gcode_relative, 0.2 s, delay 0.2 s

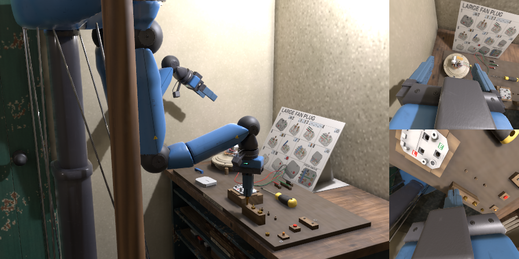R 412 -251 96, 0 0 -100, 71 -71 0, 2. L 513 250 348, 77 0 -64, 0 -100 0, 94. Base. Camera -318 -1448 638, 40 89 -23, 91 -41 -2

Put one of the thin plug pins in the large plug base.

T1 G91 G1 X25.5 Y28.6 Z5.1 A0.0 B0.0 C0.0 S0.0
